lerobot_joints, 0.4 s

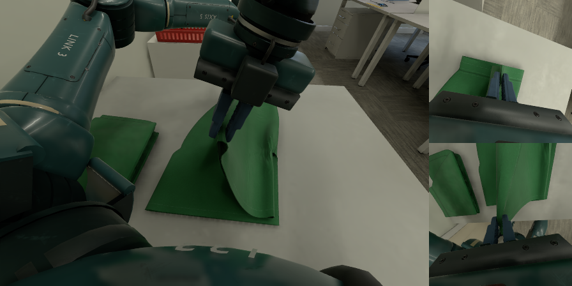R joints 133 -2 -97 93 -37 66 -123, 269 154 999, -15 26 -95, 46 -83 -30, 11. L joints 112 36 -121 67 -78 60 -122, 659 299 881, 40 1 -91, 47 -86 20, 7. Torso joints 244. Base. Head 35 45. Camera 96 47 1175, 58 41 -71, 57 -82 0
{"right_j1.pos": 133.1, "right_j2.pos": -1.8, "right_j3.pos": -97.4, "right_j4.pos": 93.1, "right_j5.pos": -37.0, "right_j6.pos": 66.3, "right_j7.pos": -123.4, "right_grip.pos": 10, "left_j1.pos": 112.2, "left_j2.pos": 36.5, "left_j3.pos": -121.4, "left_j4.pos": 66.7, "left_j5.pos": -77.6, "left_j6.pos": 60.1, "left_j7.pos": -121.8, "left_grip.pos": 6, "t1.pos": 244.4, "forward.pos": 0.0, "left.pos": 0.0, "turn_left.pos": 0.0, "pan.pos": 34.9, "tilt.pos": 45.0}

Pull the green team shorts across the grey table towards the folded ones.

{"right_j1.pos": 131.1, "right_j2.pos": -6.4, "right_j3.pos": -98.2, "right_j4.pos": 94.0, "right_j5.pos": -39.1, "right_j6.pos": 59.8, "right_j7.pos": -120.3, "right_grip.pos": 6, "left_j1.pos": 111.1, "left_j2.pos": 40.3, "left_j3.pos": -120.7, "left_j4.pos": 69.0, "left_j5.pos": -77.3, "left_j6.pos": 57.2, "left_j7.pos": -122.7, "left_grip.pos": 7, "t1.pos": 244.5, "forward.pos": 0.1, "left.pos": -0.2, "turn_left.pos": 0.0, "pan.pos": 34.9, "tilt.pos": 45.0}
